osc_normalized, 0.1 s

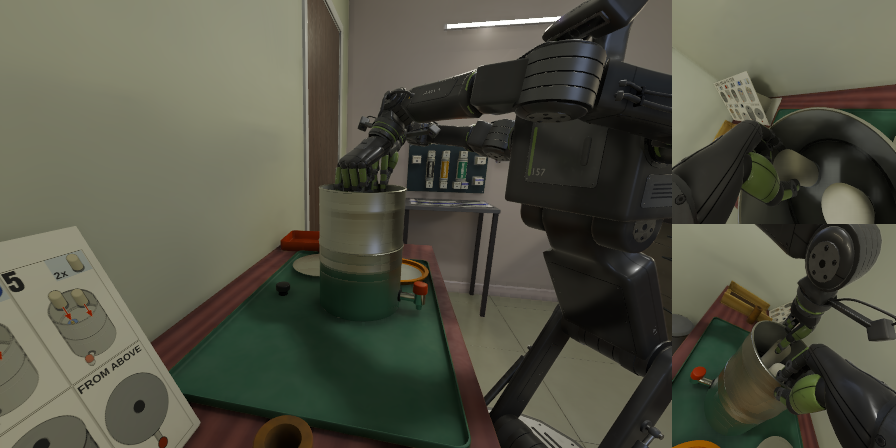R 437 -198 281, 20 17 -97, 73 63 26, 0, tips 16 41 124, 24 54 126, 6 54 125, -10 43 56, -22 42 51. L 542 -104 259, -1 -1 -100, -96 -28 2, 27, tips 15 -18 124, 15 -75 125, 7 -45 63, -10 -43 56, -22 -42 51. Base. Camera 766 503 359, -28 -93 -23, -96 28 1

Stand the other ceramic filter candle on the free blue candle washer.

[-0.001, 0.003, 0.001, 0.000, 0.000, 0.000, 1.00, 0.000, 0.000, 0.000, -0.002, -0.002, -0.009, 0.000, 0.000, 0.000, 0.000, 0.000, 0.000, 0.000, 0.000, 0.000, 0.003, 0.001, 0.000, 0.004, -0.002, -0.299, 0.76, 0.000, 0.000, 0.000, 0.000, 0.000, 0.000, 0.000, 0.000, 0.000, 0.000, 0.000, 0.000, 0.000, 0.000, 0.000, 0.000, 0.000, 0.000]
